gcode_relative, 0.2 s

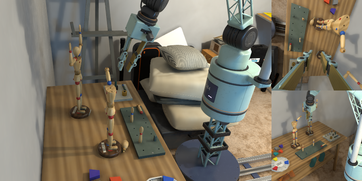R 719 98 400, 29 -18 -94, 96 10 27, 34. Camera 1000 1130 889, -27 -82 -50, -96 28 7

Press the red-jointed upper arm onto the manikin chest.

G91 G1 X-24.8 Y-21.3 Z-32.8 A-0.1 B0.0 C1.6 S33.7
